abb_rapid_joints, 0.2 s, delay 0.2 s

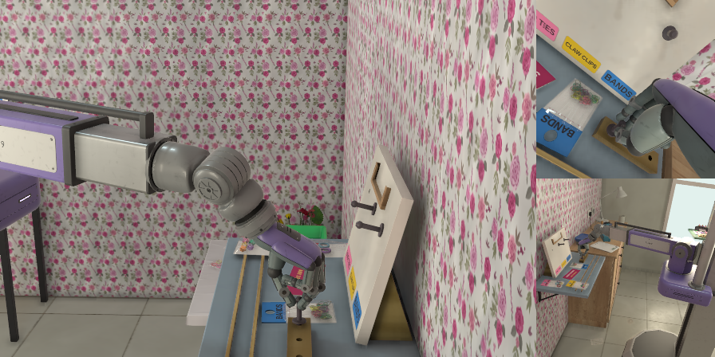R joints 14 87 116 18 -55 -30, 735 -108 62, -1 0 -100, 98 18 -1, 4, tips 15 39 121, 23 61 122, 6 55 122, -8 30 75, -18 31 67. Torso joints 591. Base. Camera 905 -1092 552, -20 94 -28, 98 21 0
MoveAbsJ [13.9,87.4,116.3,17.7,-54.5,-30.1], vmax, fine, tool0;
g_MoveTo 4.0;
Set_thumb [15.3,38.8,121.2];
Set_index [23.5,60.7,122.3];
Set_middle [6.0,55.0,122.1];
Set_ring [-8.2,30.5,75.0];
Set_little [-17.5,30.8,67.2];
Set_torso [591.3];
Set_base [0.0,0.0,0.0];

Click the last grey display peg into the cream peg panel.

MoveAbsJ [12.6,89.3,100.2,16.1,-51.2,-27.4], vmax, fine, tool0;
g_MoveTo 0.2;
Set_thumb [15.4,42.0,120.0];
Set_index [22.7,58.0,121.6];
Set_middle [6.0,52.9,122.0];
Set_ring [-8.2,29.2,69.9];
Set_little [-16.5,31.0,63.2];
